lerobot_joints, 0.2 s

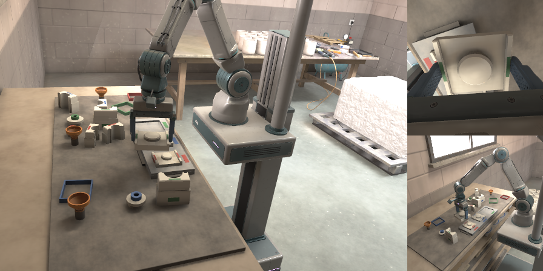R joints -2 26 38 110 -19 51 -26, 451 250 132, 0 1 -100, 97 -25 0, 100. Torso joints 527. Base. Camera 698 1132 614, -38 -81 -45, -92 38 10
{"j1.pos": -2.3, "j2.pos": 25.7, "j3.pos": 37.7, "j4.pos": 109.6, "j5.pos": -19.4, "j6.pos": 50.8, "j7.pos": -26.0, "grip.pos": 91, "t1.pos": 527.1, "forward.pos": 0.0, "left.pos": 0.0, "turn_left.pos": 0.0}

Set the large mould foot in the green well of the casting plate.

{"j1.pos": 7.6, "j2.pos": 19.6, "j3.pos": 39.2, "j4.pos": 118.1, "j5.pos": -16.5, "j6.pos": 47.9, "j7.pos": -37.3, "grip.pos": 81, "t1.pos": 527.1, "forward.pos": 0.0, "left.pos": 0.0, "turn_left.pos": 0.0}
